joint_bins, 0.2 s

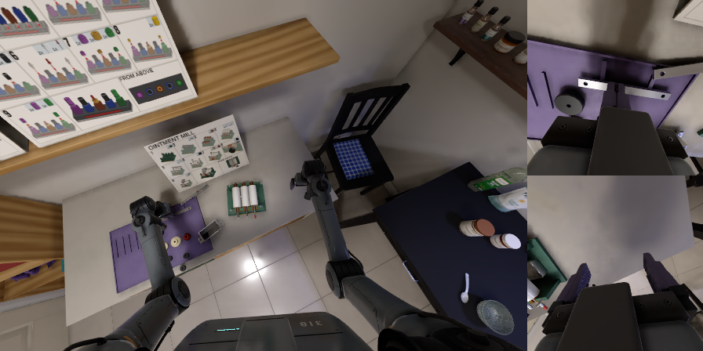R joints 6 -1 -5 86 0 -92 5, 469 -208 117, 0 0 -100, 0 -100 0, 94. L joints 2 2 33 77 -6 -81 -7, 379 461 41, 0 0 -100, 35 -94 0, 5. Torso joints 632. Base. Camera 216 -3 939, 36 -2 -93, -6 -100 0

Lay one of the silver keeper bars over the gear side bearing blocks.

128 128 128 128 128 128 128 255 127 127 129 136 127 121 128 0 128 128 128 128
